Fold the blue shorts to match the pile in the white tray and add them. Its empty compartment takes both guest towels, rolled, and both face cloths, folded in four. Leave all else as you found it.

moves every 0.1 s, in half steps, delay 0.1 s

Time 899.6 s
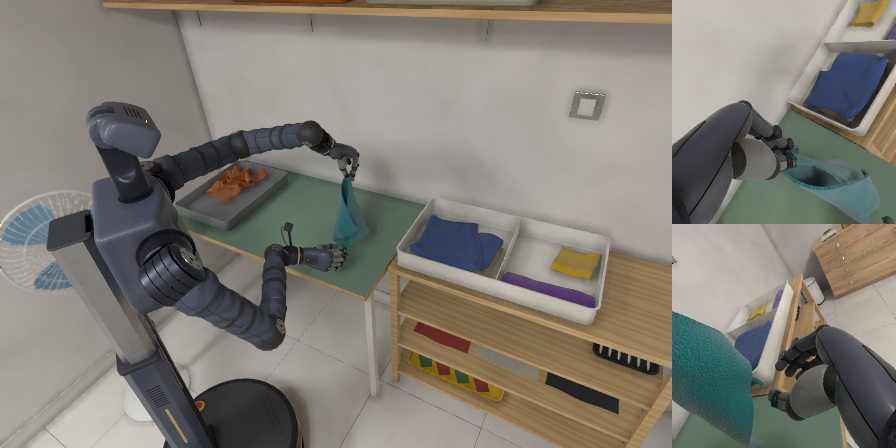C537 R479737526562534571575500434023t515528624i521566625m504566625r487566622l472569609e432724430 L493679548502600510414507449000t515459626i524450626m506449626r490457556l478459551e405655572

hold
hold
hold
hold
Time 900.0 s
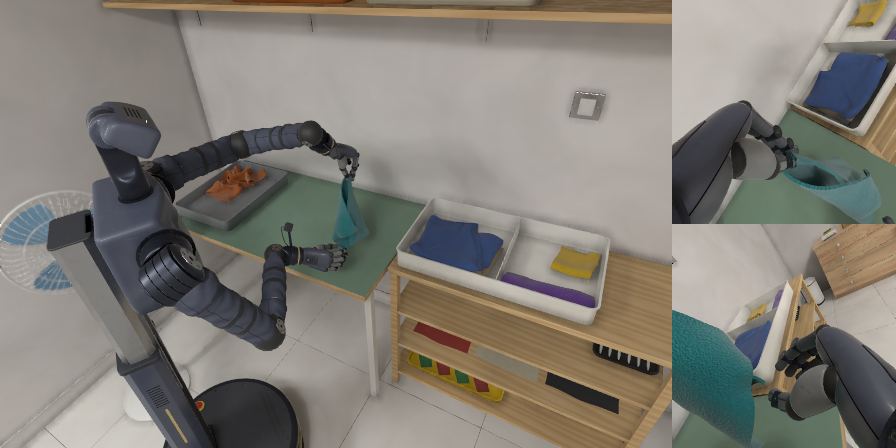C537 R479737526562534571575500434023t515528624i521566625m504566625r487566622l472569609e432724430 L493679548502600510414507449000t515459626i524450626m506449626r490457556l478459551e405655572

hold
hold
hold
hold
hold
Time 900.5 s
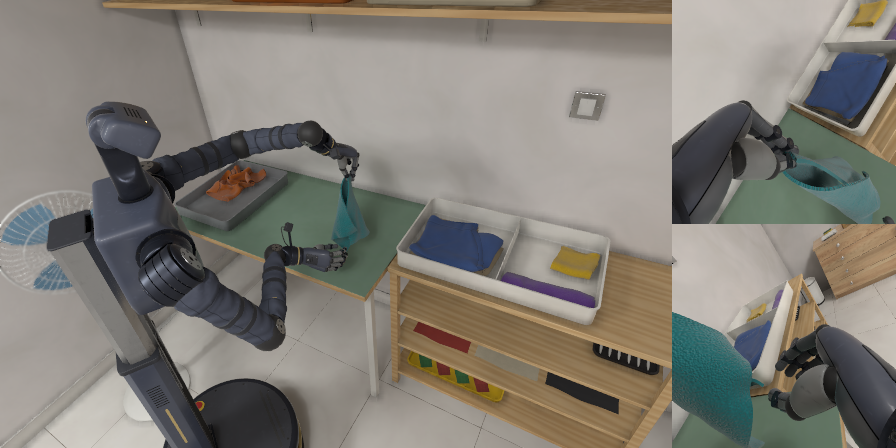C537 R479737526562534571575500434023t515528624i521566625m504566625r487566622l472569609e432724430 L493679548502600510414507449000t515459626i524450626m506449626r490457556l478459551e405655572

hold
hold
hold
hold
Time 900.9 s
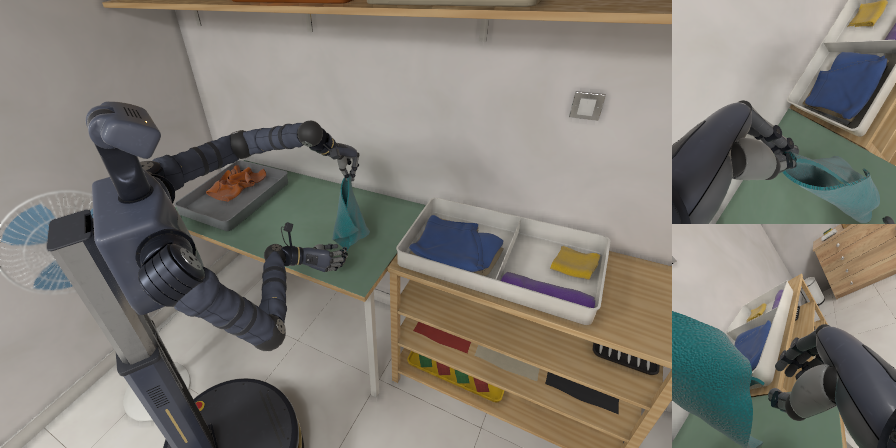C537 R479737526562534571575500434023t515528624i521566625m504566625r487566622l472569609e432724430 L493679548502600510414507449000t515459626i524450626m506449626r490457556l478459551e405655572

hold
hold
hold
R502502504r500498500l500498500
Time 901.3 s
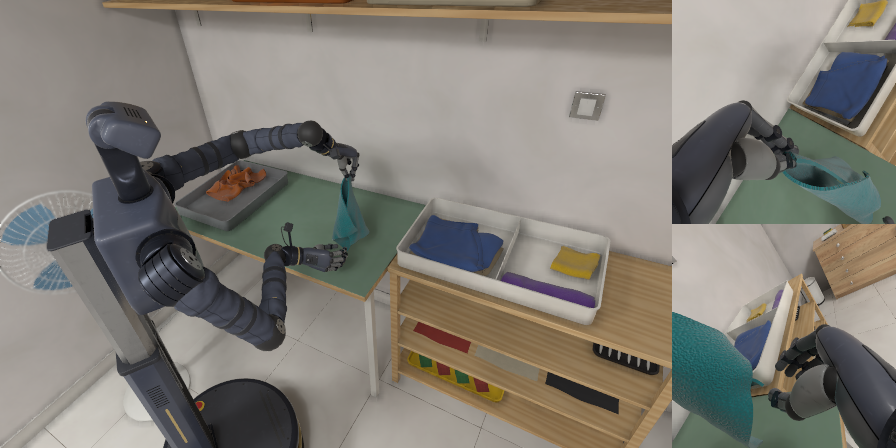C537 R479737526562534571575500434023t515528624i521566625m504566625r487566622l472569609e432724430 L493679548502600510414507449000t515459626i524450626m506449626r490457556l478459551e405655572

R508504510t501505499i500498500m500499500
R513504513t501500500i500501500m500501500r500499500
R514502515t501506499i500497500m500499500
R515502518t501510497i500494498m500497499
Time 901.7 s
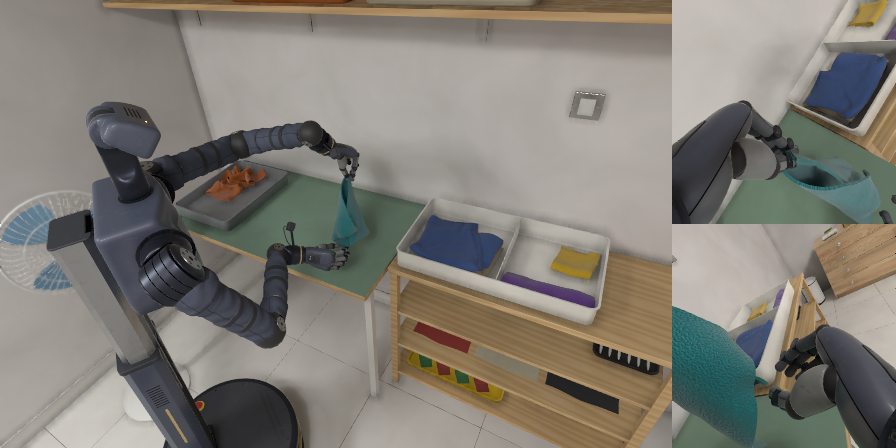C537 R481738528562534571575500434021t515530624i521565625m504566625r487565621l472567609e433723432 L493679548502600510414507449000t515459626i524450626m506449626r490457556l478459551e405655572

R515500518t501514496i500492498m500496499
R516500516t499495501i500502500m500499500
R516498516m500501501
R516494516e511488516
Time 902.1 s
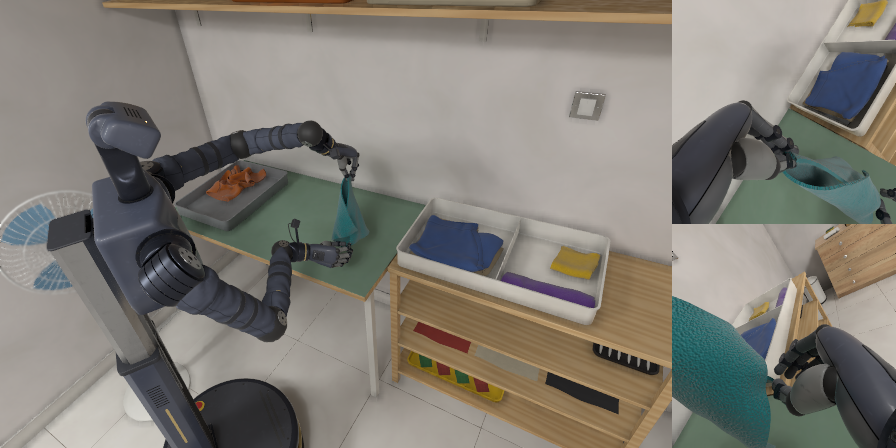C537 R485738532562534571575500434011t516536622i521561624m504563625r487565622l472567609e433722436 L493679548502600510414507449000t515459626i524450626m506449626r490457556l478459551e405655572

R515492514t500496501
R513494510
R508494507
R504494505
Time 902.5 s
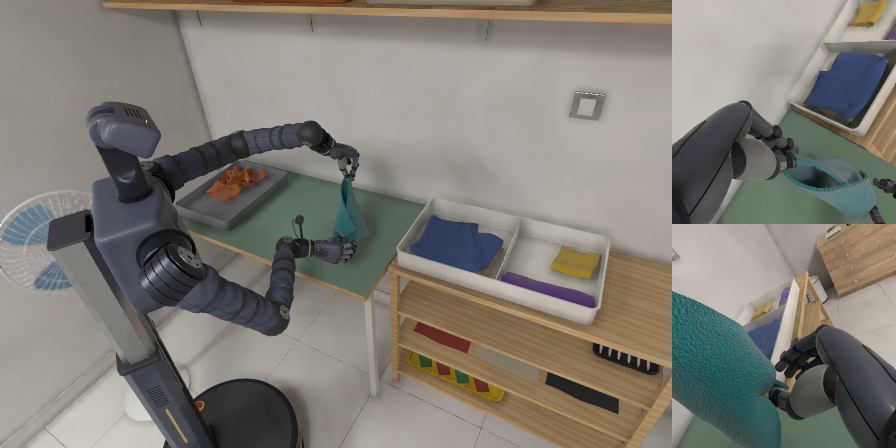C537 R488736535562534571575500434020t515529624i521564625m504564625r487565622l472567609e435719439 L493679548502600510414507449000t515459626i524450626m506449626r490457556l478459551e405655572

hold
hold
hold
hold
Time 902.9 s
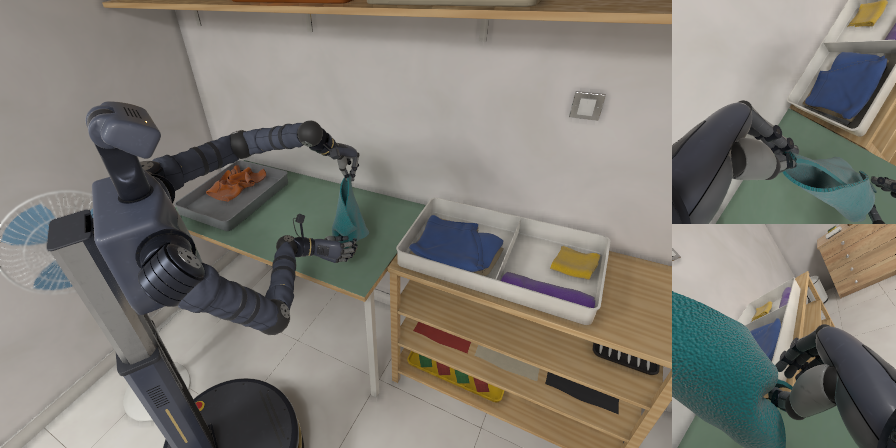C537 R488736535562534571575500434020t515529624i521564625m504564625r487565622l472567609e435719440 L493679548502600510414507449000t515459626i524450626m506449626r490457556l478459551e405655572

hold
hold
hold
hold
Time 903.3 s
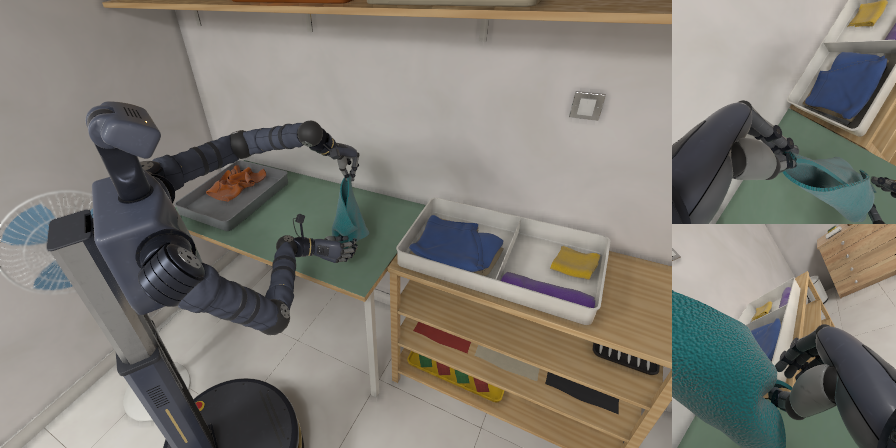C537 R488736535562534571575500434020t515529624i521564625m504564625r487565622l472567609e435719440 L493679548502600510414507449000t515459626i524450626m506449626r490457556l478459551e405655572

hold
hold
R500500500t500501500m500498500r500498500l500498500e507496500
R501500503t500505500i500497500m500495500r500495500l500494500e512492503
R502500504m500495500
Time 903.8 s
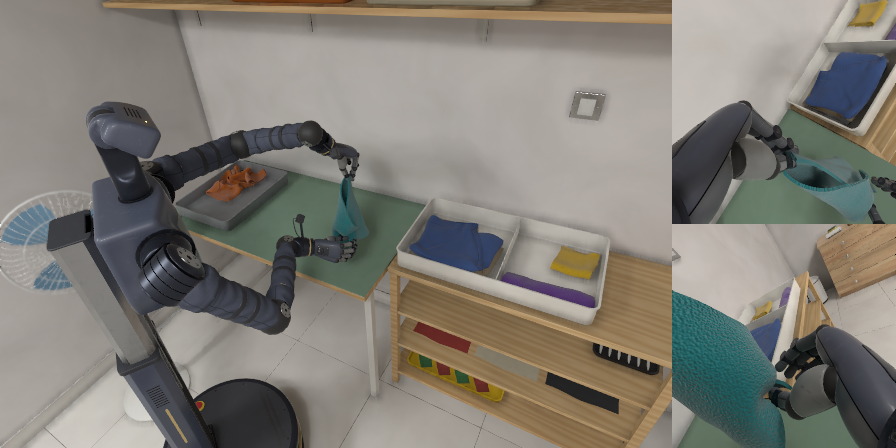C537 R488736535562534571575500434019t515530624i521564625m504563625r487564622l472566609e436719440 L493679548502600510414507449000t515459626i524450626m506449626r490457556l478459551e405655572

R502498504499500502500t500504500i500497500m500495500r500495500l500494500
Rt500504500i500497500m500495500r500495500l500494500
R500498500i500497501m500495500r500495500l500494500
Rt500504500i500497500m500495499r500495500l500494500
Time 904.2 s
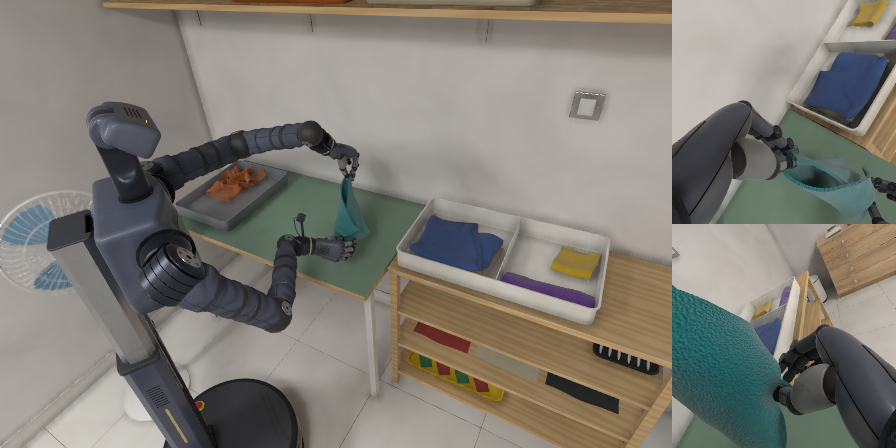C537 R488736536562535571575500434007t515536624i521560625m504556626r487556622l472557610e437718440 L493679548502600510414507449000t515459626i524450626m506449626r490457556l478459551e405655572

Rt500504500i500495500m500494500r500495500l500494500
Rt500504500i500494500m500495500r500495500l500494500
Rt500504500m500495500r500495500
Rt500506500i500494500m500495499r500495500
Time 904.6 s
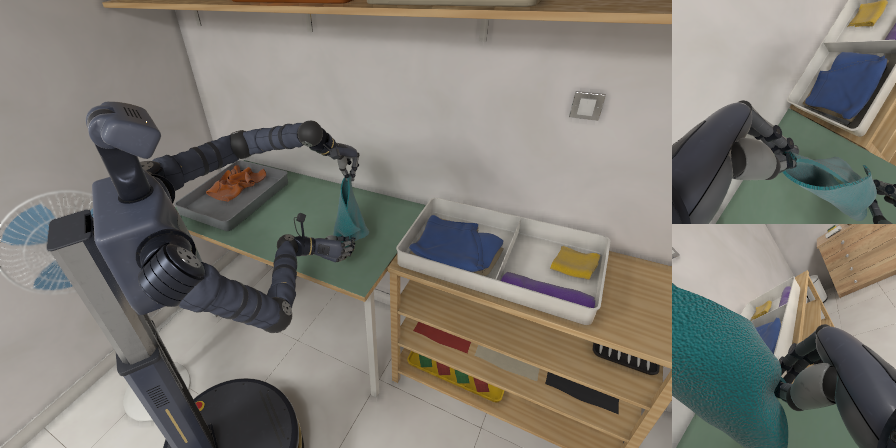C537 R489736536562535571575500434001t515537625i521556626m504551626r487551622l472550610e437718440 L493679548502600510414507449000t515459626i524450626m506449626r490457556l478459551e405655572

Rt500507500i500493499
Rt500503499i500492498
Rt500511497m501495498
Rt501517494i499490497m501493497
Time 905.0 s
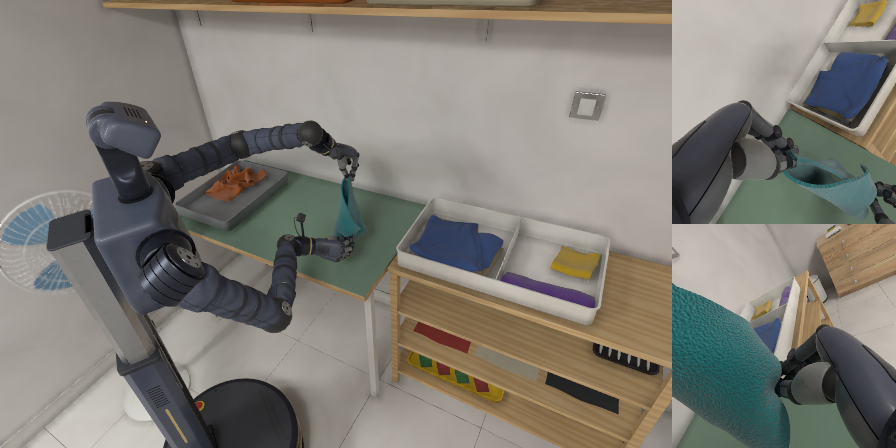C537 R489736536562535571575500434000t515537626i522552626m504549626r487547622l472549610e437718440 L493679548502600510414507449000t515459626i524450626m506449626r490457556l478459551e405655572

Rt501523492i498488496m501493497
hold
hold
hold
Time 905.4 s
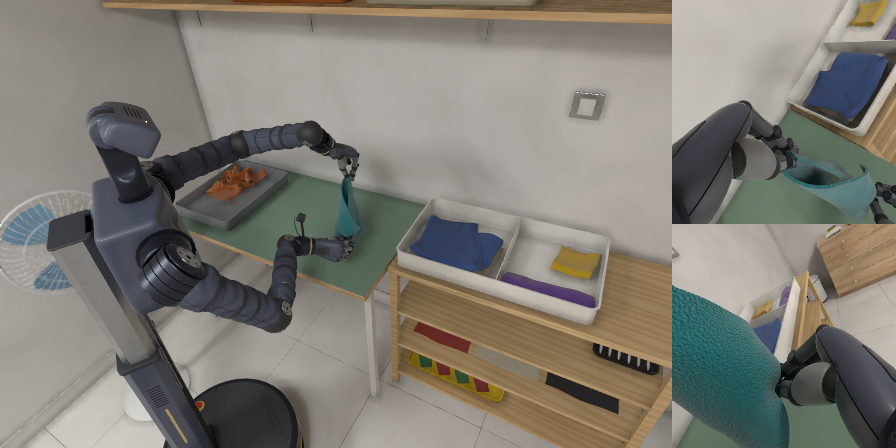C537 R489736536562535571575500434000t515538626i520551626m504548626r487547622l472549610e437718440 L493679548502600510414507449000t515459626i524450626m506449626r490457556l478459551e405655572

hold
hold
hold
hold
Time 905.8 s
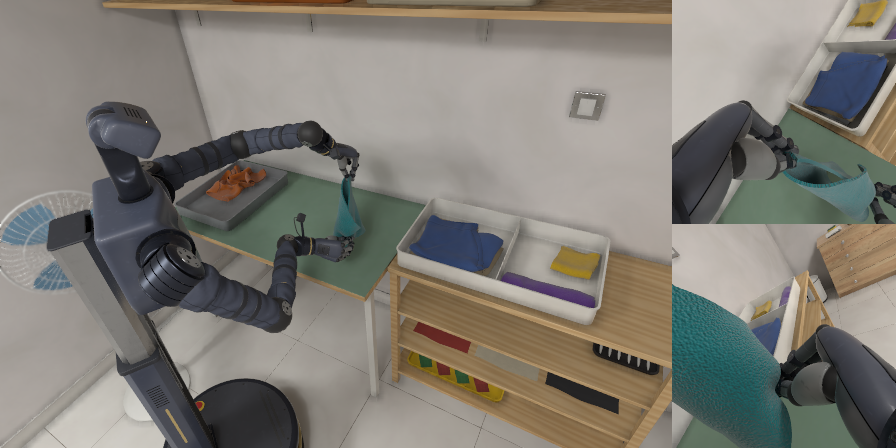C537 R489736536562535571575500434000t515538626i520551626m504548626r487547622l472549610e437718440 L493679548502600510414507449000t515459626i524450626m506449626r490457556l478459551e405655572

hold
hold
hold
hold
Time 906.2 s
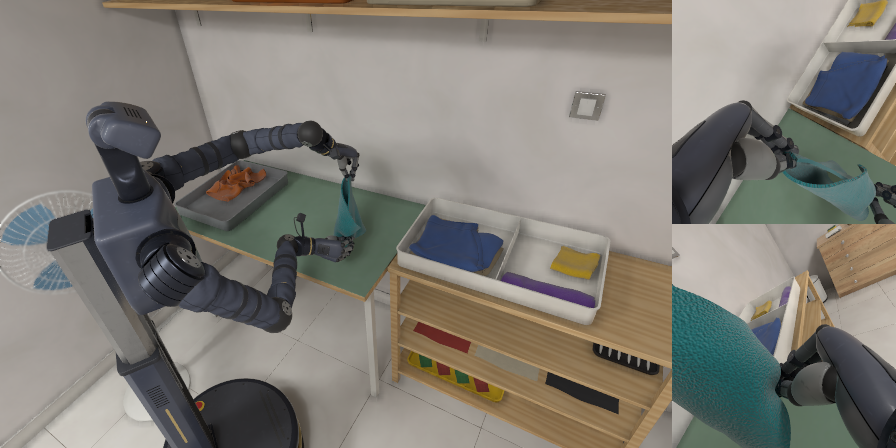C537 R489736536562535571575500434000t515538626i520551626m504548626r487547622l472549610e437718440 L493679548502600510414507449000t515459626i524450626m506449626r490457556l478459551e405655572

hold
hold
hold
hold
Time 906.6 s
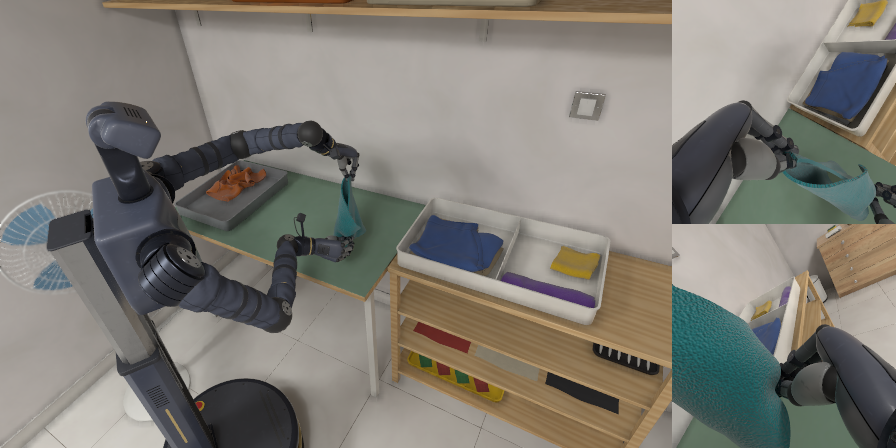C537 R489736536562535571575500434000t515538626i520551626m504548626r487547622l472549610e437718440 L493679548502600510414507449000t515459626i524450626m506449626r490457556l478459551e405655572

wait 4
R506494494500498500500 L489500507500502500500
R514486488499496502500 L477500514501504498500
R522478483496494502500 L468498523503508499500
R523472481496494502500 L462498528503510499500
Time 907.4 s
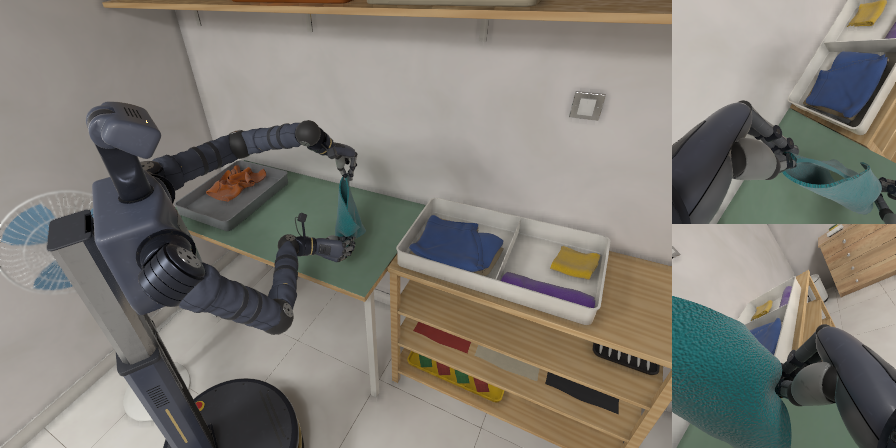C537 R491734534560536572577500436000t515538626i520551626m504548626r487547622l472549610e439718437 L490680550503599510413508451000t515459626i524450626m506449626r490457556l478459551e400656576

R520472482496494502500 L462500528503510499500
R516470484496492502500 L464500525503510499500e455500532
R509468489495490504500 L468500523503514499500
R502468489495490504500e522490478 L470500522505516499500
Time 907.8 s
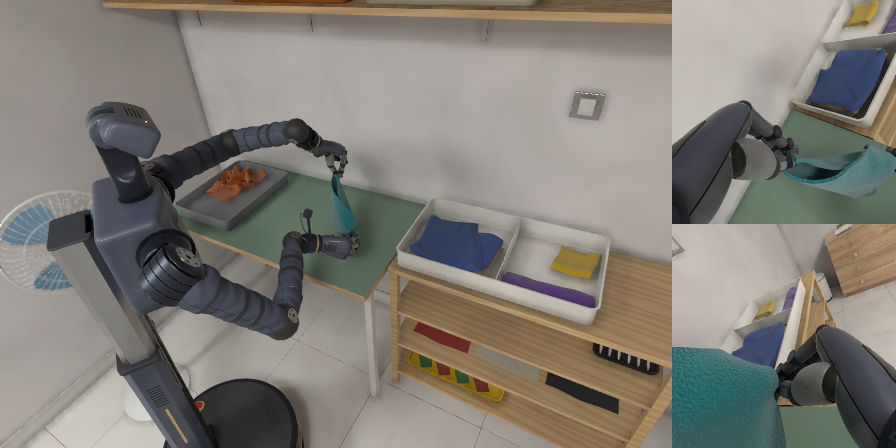C537 R494729531556539573579500439000t515538626i520551626m504548626r487547622l472549610e443717433 L483679555505599512410509457000t515459626i524450626m506449626r490457556l478459551e393657581

R493468489494488506500e522488476 L475502522505520499500
R487468483491486507500e519490472 L478506524507522497500
R482466480491486507500e518494471 L484508527507524497500
R476466478491486507500e518494471 L486508527507524497500
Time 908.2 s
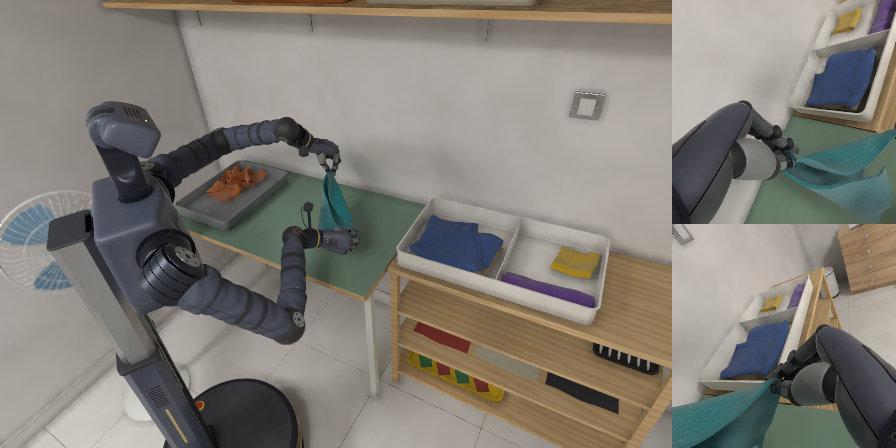C537 R493722528547545576585501447000t515538626i520551626m504548626r487547622l472549610e447715427 L477680560508598515405513471000t515459626i524450626m506449626r490457556l478459551e384658587

R469466477491484507500 L491510527507524497500
R467466478492486505500 L493512526507522497500
R468472483495488504500 L497510521504518498500
R476480490495492504500 L498506515504512498500
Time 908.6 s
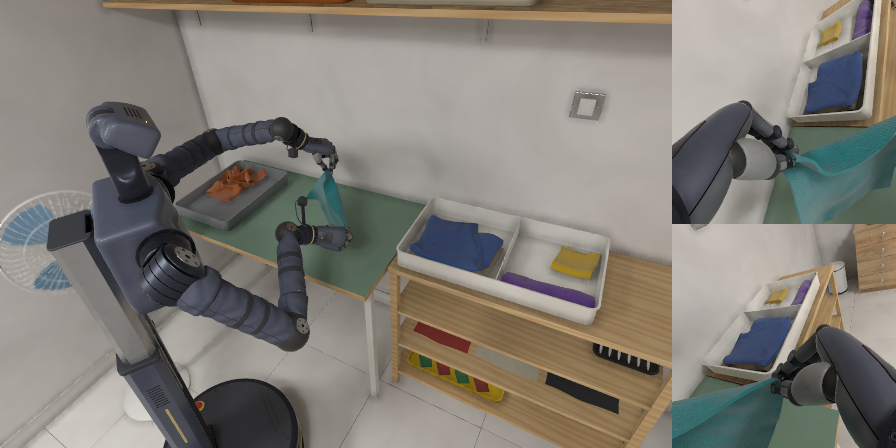C537 R486715524537551578590502456000t515538626i520551626m504548626r487547622l472549610e450714421 L475682566514597519402516489000t515459626i524450626m506449626r490457556l478459551e375659590

R487490495 L500502507501506498500
hold
hold
hold
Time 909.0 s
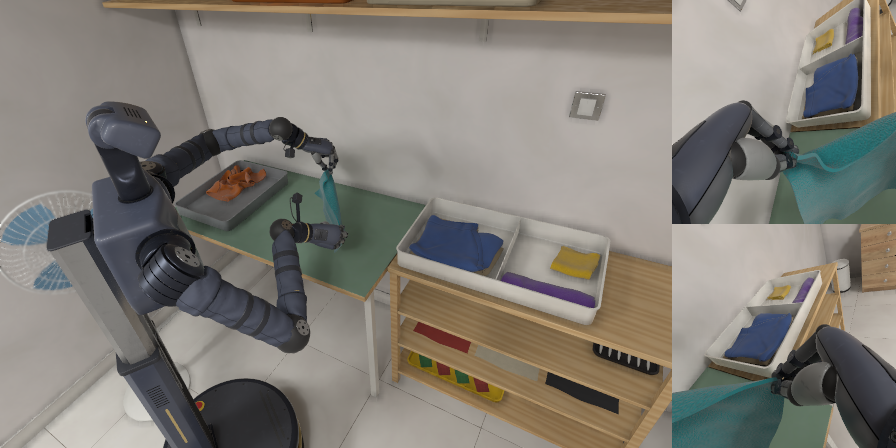C537 R482712522533554578591503459000t515538626i520551626m504548626r487547622l472549610e451714420 L475683568516597519402517495000t515459626i524450626m506449626r490457556l478459551e373660591

hold
hold
hold
hold
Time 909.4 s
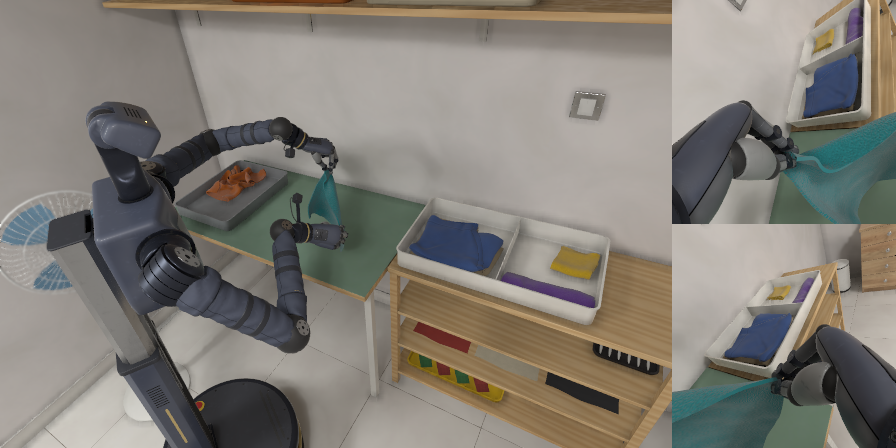C537 R482712522533554578591503459000t515538626i520551626m504548626r487547622l472549610e451714420 L475683568516597519402517495000t515459626i524450626m506449626r490457556l478459551e373660591

hold
hold
hold
hold
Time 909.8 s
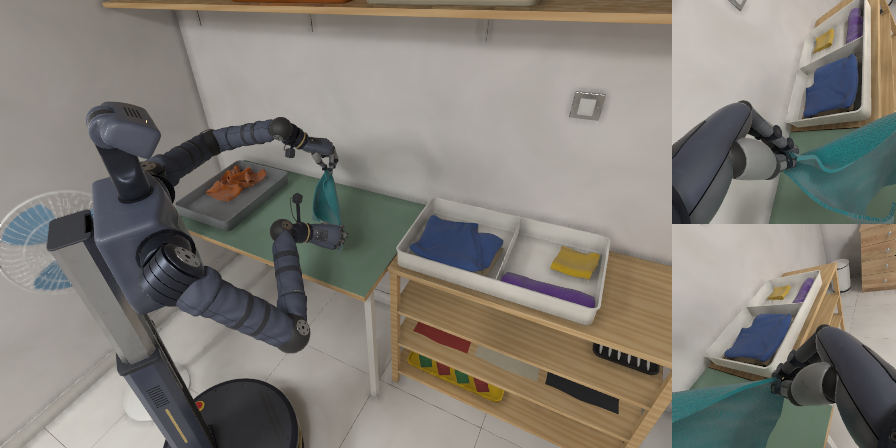C537 R482712522533554578591503459000t515538626i520551626m504548626r487547622l472549610e451714420 L475683568516597519402517495000t515459626i524450626m506449626r490457556l478459551e373660591

hold
hold
hold
hold
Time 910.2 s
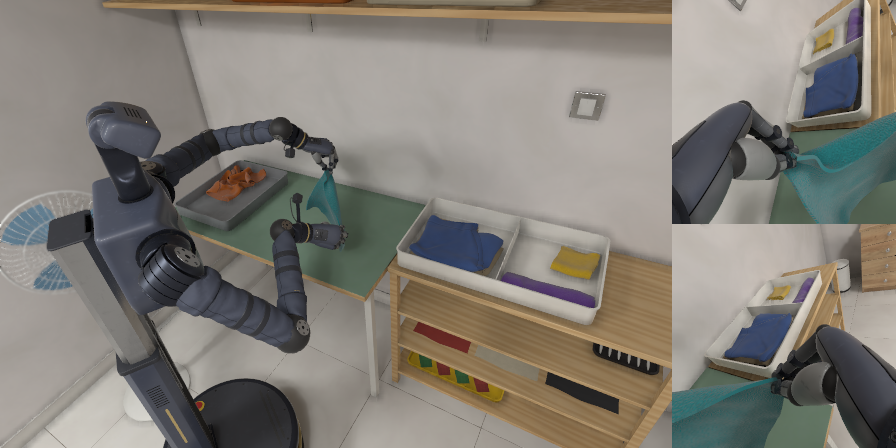C537 R482712522533554578591503459000t515538626i520551626m504548626r487547622l472549610e451714420 L475683568516597519402517495000t515459626i524450626m506449626r490457556l478459551e373660591

hold
hold
hold
hold
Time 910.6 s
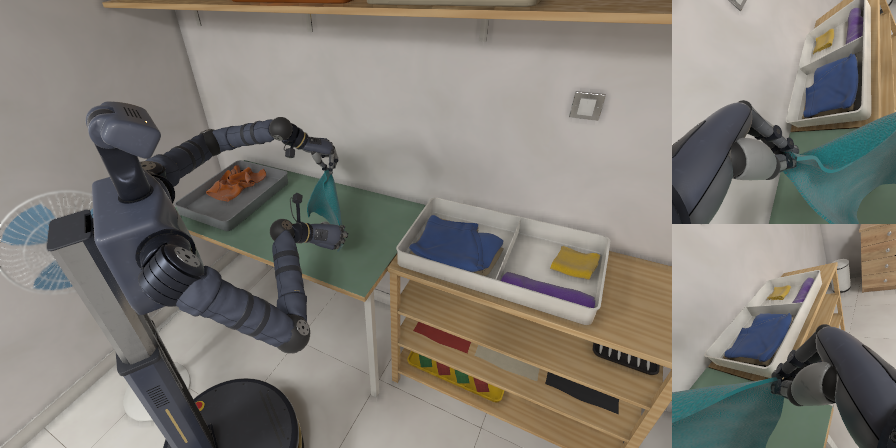C537 R482712522533554578591503459000t515538626i520551626m504548626r487547622l472549610e451714420 L475683568516597519402517495000t515459626i524450626m506449626r490457556l478459551e373660591

hold
hold
hold
hold
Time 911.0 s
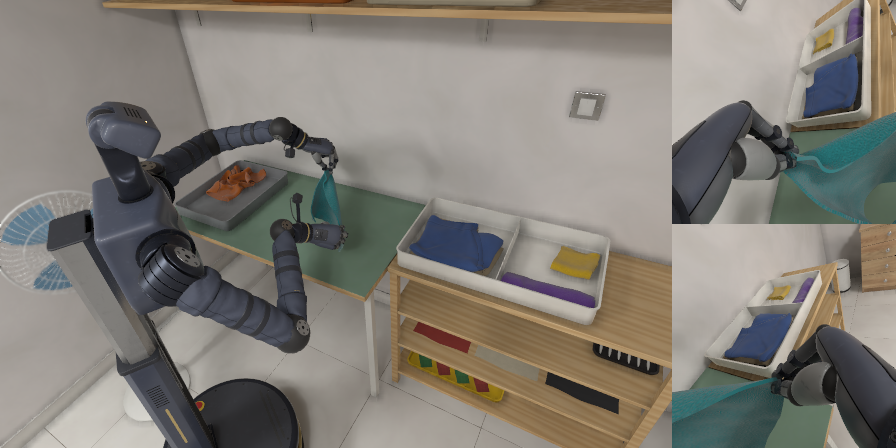C537 R482712522533554578591503459000t515538626i520551626m504548626r487547622l472549610e451714420 L475683568516597519402517495000t515459626i524450626m506449626r490457556l478459551e373660591

hold
hold
hold
hold
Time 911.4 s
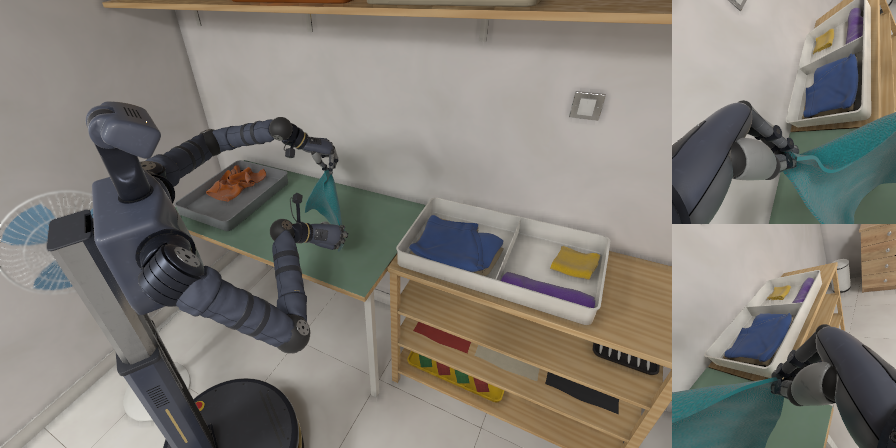C537 R482712522533554578591503459000t515538626i520551626m504548626r487547622l472549610e451714420 L475683568516597519402517495000t515459626i524450626m506449626r490457556l478459551e373660591

hold
hold
hold
hold
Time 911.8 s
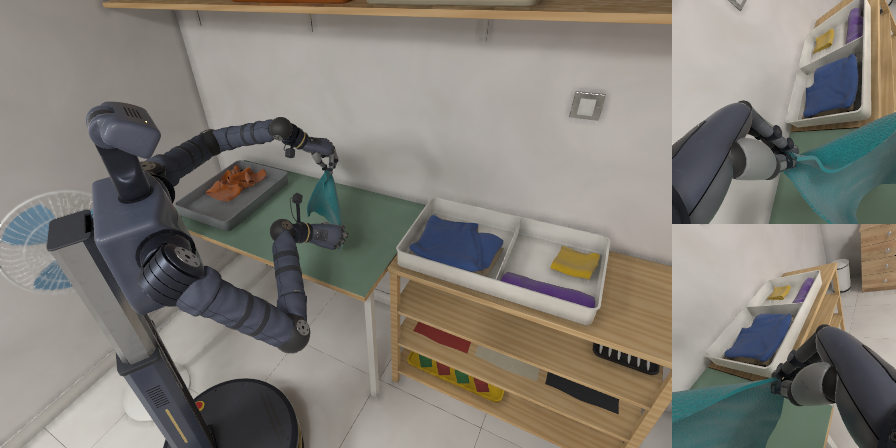C537 R482712522533554578591503459000t515538626i520551626m504548626r487547622l472549610e451714420 L475683568516597519402517495000t515459626i524450626m506449626r490457556l478459551e373660591

hold
hold
hold
hold
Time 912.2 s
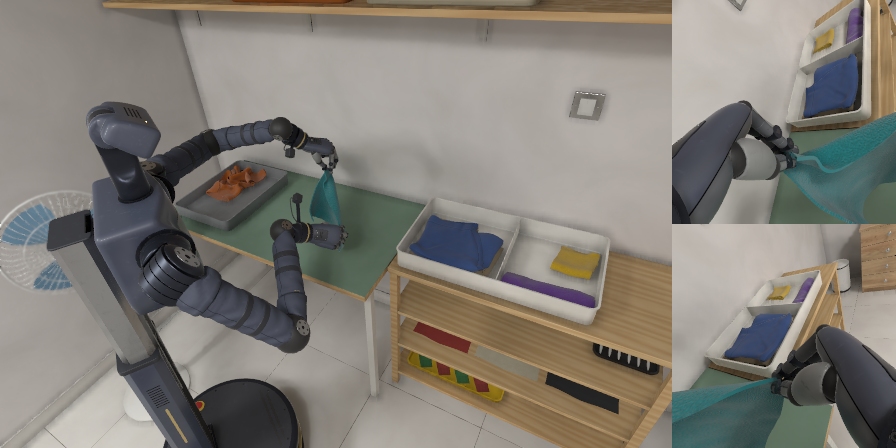C537 R482712522533554578591503459000t515538626i520551626m504548626r487547622l472549610e451714420 L475683568516597519402517495000t515459626i524450626m506449626r490457556l478459551e373660591

hold
hold
hold
hold
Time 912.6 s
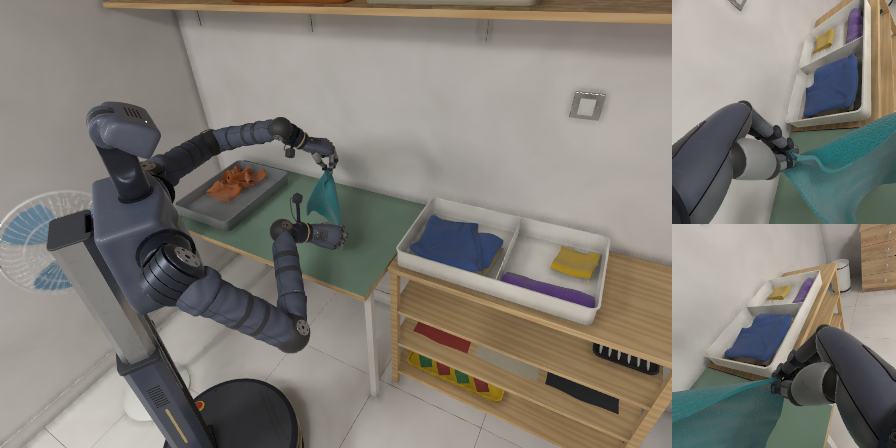C537 R482712522533554578591503459000t515538626i520551626m504548626r487547622l472549610e451714420 L475683568516597519402517495000t515459626i524450626m506449626r490457556l478459551e373660591

hold
R491492499499496502500 L500502504503506499500
R482484499495492504500 L501506510505510499500
R473478498494488506500e513488501 L502508515505516499500
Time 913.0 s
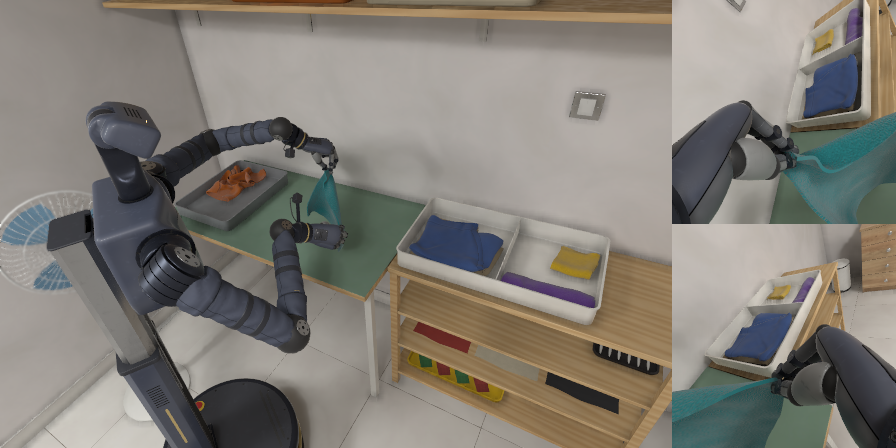C537 R481711522531555578592503461000t515538626i520551626m504548626r487547622l472549610e451713420 L476683569516597520402517498000t515459626i524450626m506450626r490457556l478459551e372660591

R468474499493486508500 L501510517505520499500
R465474500491484507500 L501512517507522497500
R465472504491484507500 L503512518507522497500
R465474507490484508500 L504510516507522497500
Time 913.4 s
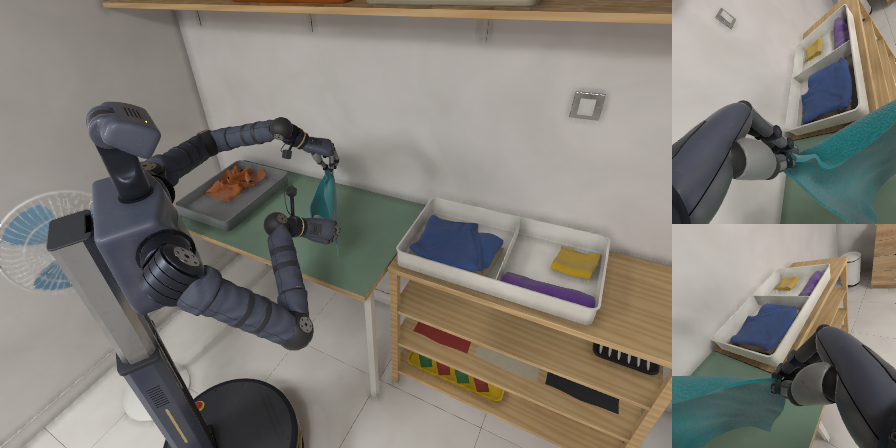C537 R475707522521559578595506469000t515538626i520551626m504548626r487547622l472549610e453711421 L476685572520596521402518511000t515459626i524450626m506450626r490457556l478459551e369661592

R465474507490484508500 L503508514507522497500
R467474508491484507500 L503510511507522497500
R468476511491484507500 L503510511507522497500
R468476514493484508500e510482527 L504510509507522497500
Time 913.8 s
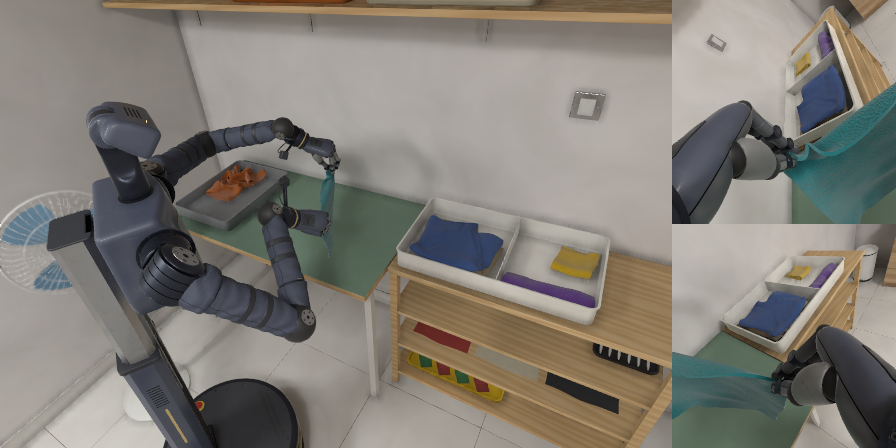C537 R467702524509565575598509480000t515538626i520551626m504548626r487547622l472549610e455709425 L477688575526594522406519528000t515459625i524450626m506450626r490457556l478459551e367662592

R469476516493484508500e510480530 L505510508507522497500
R468476518491486507500e508480533 L505510508507520497500
R467476520491486507500e515472533 L505510508505520496500
R467478520491486507500e523462528 L506510506505520496500
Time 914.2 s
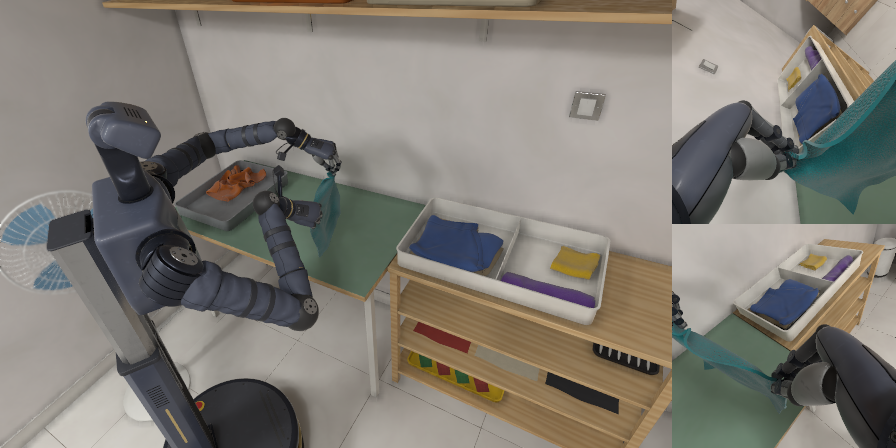C537 R459697527497570571599514491000t515538626i520551626m504548626r487547622l472549610e457705432 L478690577531592522412519543000t515459625i524450626m506450626r490457556l478459551e366663592

R469480521493486508500e524458526 L504510505505520499500
R476484516494488506500e521464520 L503506502505516499500
R484490511496492502500e515474514 L503504502504512498500
R492494505499496502500
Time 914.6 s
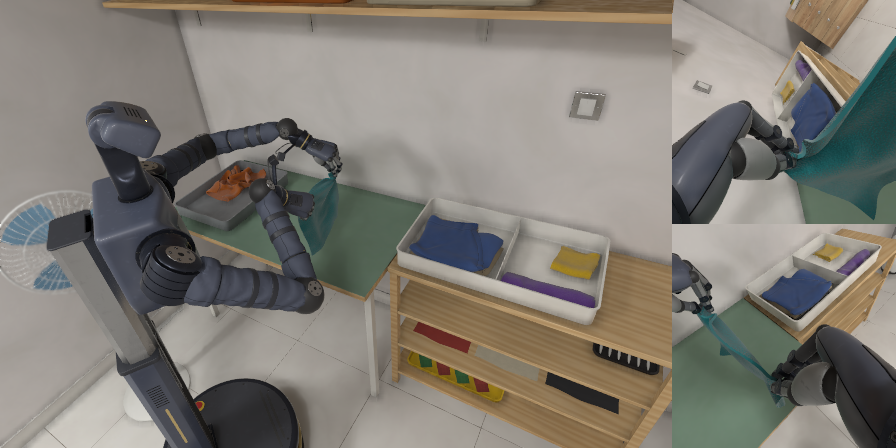C537 R453693531487573567598518500000t515538626i520551626m504548626r487547622l472549610e461697437 L479692578536591521419519556000t515459625i524450626m506450626r490457556l478459551e366664592

R496496500 L500500500
hold
hold
hold
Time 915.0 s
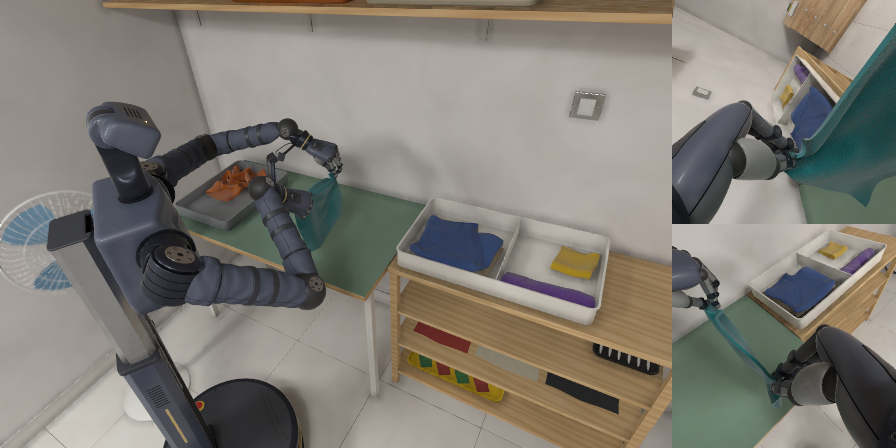C537 R452692532485574566598519501000t515539626i520551626m504548626r487547622l472549610e462696438 L480692578537591520421520558000t515459625i524450626m506450626r490457556l478459551e366665592

hold
hold
hold
hold
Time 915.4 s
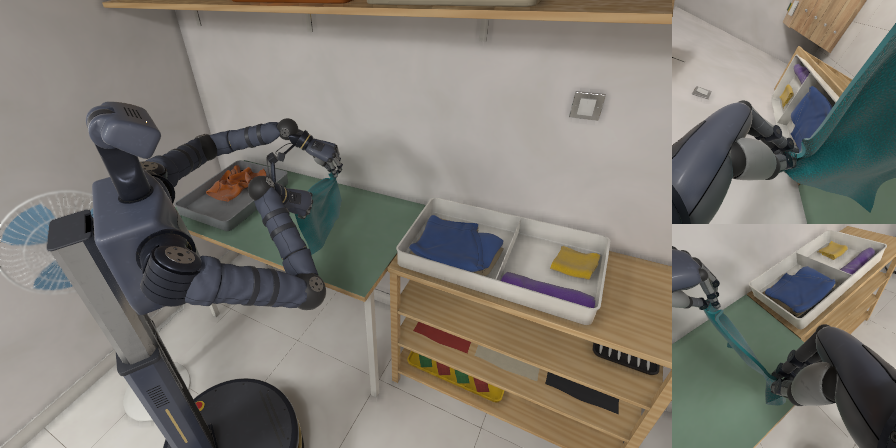C537 R452692532485574566598519501000t515539626i520551626m504548626r487547622l472549610e462696438 L480692578537591520421519558000t515459625i524450626m506450626r490457556l478459551e366665592

hold
hold
hold
hold
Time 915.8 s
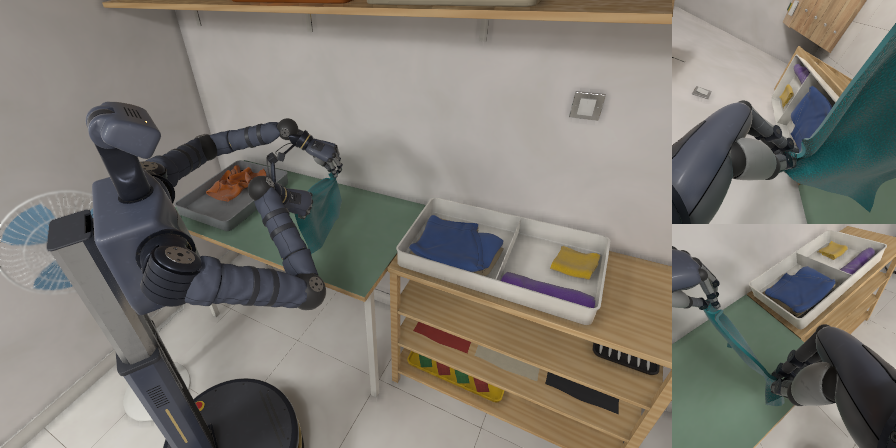C537 R452692532485574566598519501000t515539626i520552626m504548626r487547622l472549610e462696438 L480692578537591520421519558000t515459625i524450626m506450626r490457556l478459551e366665592

hold
hold
hold
hold
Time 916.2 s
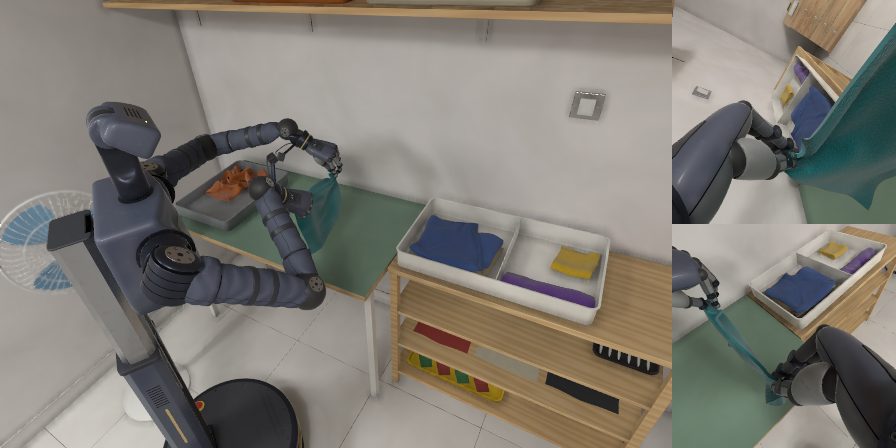C537 R452692532485574566598519501000t515539626i520552626m504548626r487547622l472549610e462696438 L480692578537591520421519558000t515459625i524450626m506450626r490457556l478459551e366665592

hold
hold
hold
hold
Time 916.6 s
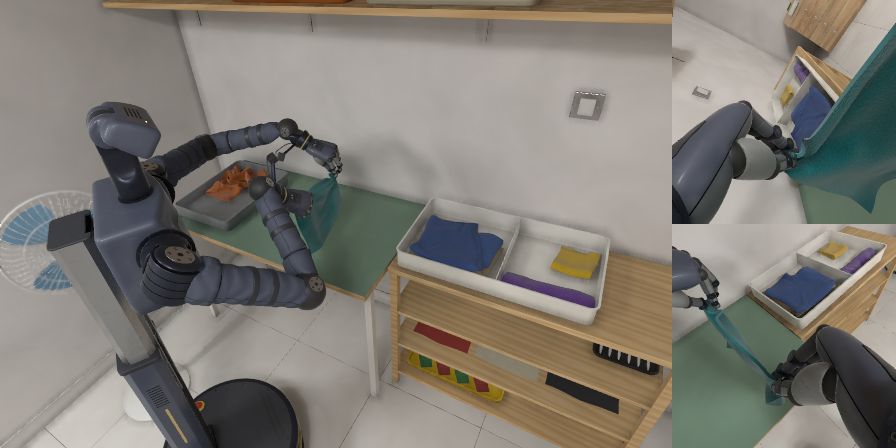C537 R452692532485574566598519501000t515539626i520552626m504548626r487547622l472549610e462696438 L480692578537591520421519558000t515459625i524450626m506450626r490457556l478459551e366665592

hold
hold
hold
hold
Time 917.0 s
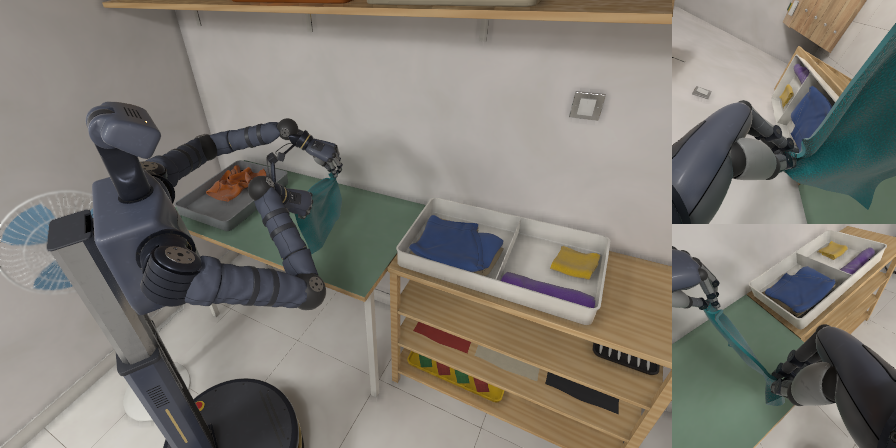C537 R452692532485574566598519501000t515539626i520552626m504548626r487547622l472549610e462696438 L480692578537591520421519558000t515459625i524450626m506450626r490457556l478459551e366665592

hold
hold
hold
hold
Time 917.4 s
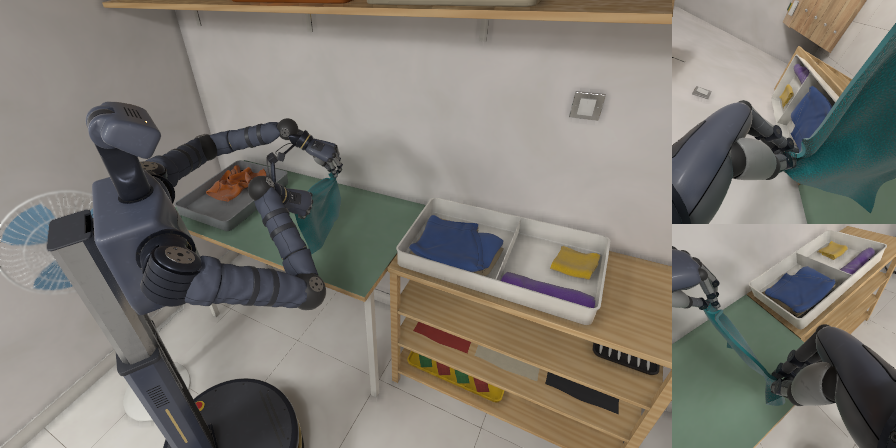C537 R452692532485574566598519501000t515539626i520551626m504548626r487547622l472549610e462696438 L480692578537591520421519558000t515459625i524450626m506450626r490457556l478459551e366665592

hold
hold
hold
hold
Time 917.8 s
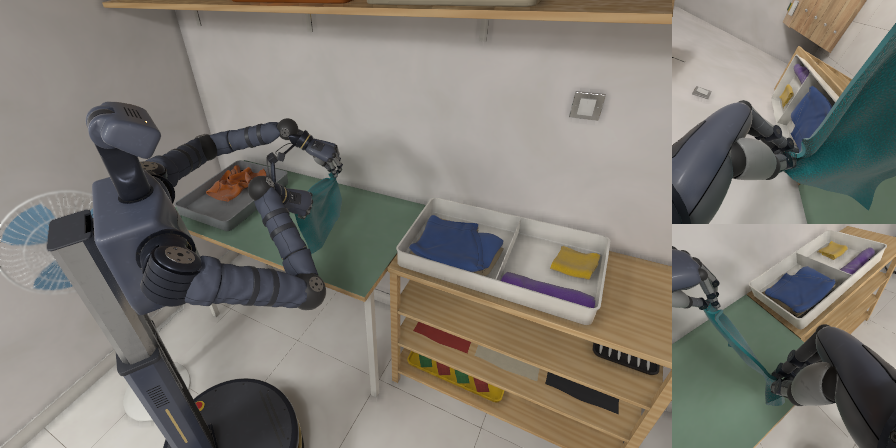C537 R452692532485574566598519501000t515539626i520551626m504548626r487547622l472549610e462696438 L480692578537591520421519558000t515459625i524450626m506450626r490457556l478459551e366665592

R500500500
R500508500e502506501 L500508500e502502501
R498520499e502520501 L500522500e502516501
R501534498e500536500 L500536500e502536501
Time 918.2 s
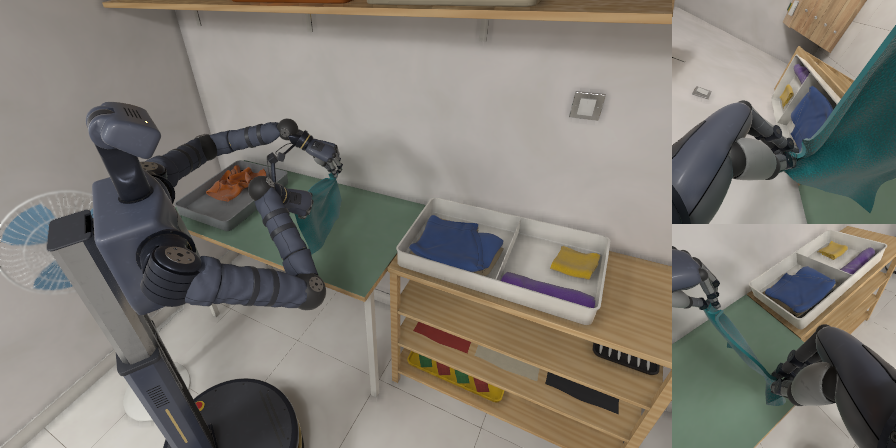C537 R452693532485574566598519501000t515539626i520551626m504548626r487547622l472549610e462696438 L480693578537591520421519558000t515459625i524450626m506450626r490457556l478459551e366665592

R500546500e498546499 L502548501e501546498
R500556500e496550495 L502558501e501550498
R499550497e498546496 L500550500e501546498
R499544497e499542497 L500542500e500542500
